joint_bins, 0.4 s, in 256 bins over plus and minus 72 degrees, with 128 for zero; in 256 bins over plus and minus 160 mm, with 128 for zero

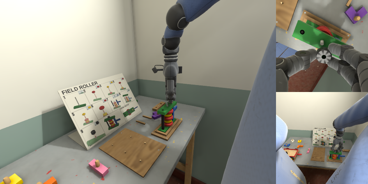R joints 137 -13 -117 104 -42 36 -151, 541 300 177, -1 -1 -100, 100 3 -1, 19, tips 0 -20 176, 15 21 178, -15 21 178. Torso joints 569. Base. Camera -71 275 423, 90 28 -32, 28 -96 -7

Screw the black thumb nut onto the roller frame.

128 127 128 127 128 128 129 7 128 128 128 128 128 128 128 128 128 128 128 128 128
